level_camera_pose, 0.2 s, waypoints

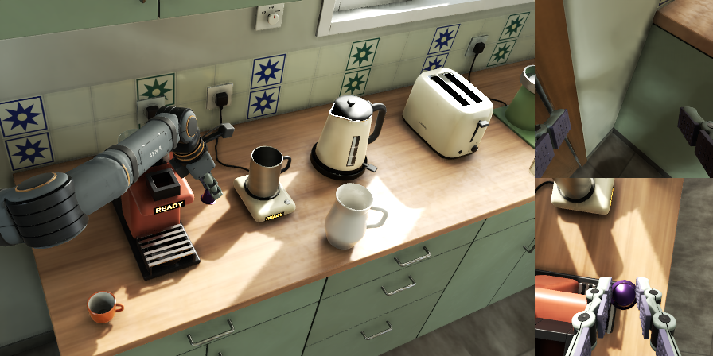R -20 881 873, 32 92 22, 57 0 -82, 25. L -787 1144 918, 45 54 71, 89 -21 -41, 106. Camera 1166, 8 69 72, 99 -12 0
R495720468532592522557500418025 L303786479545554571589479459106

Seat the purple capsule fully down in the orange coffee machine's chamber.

R480712472528591529572500431023
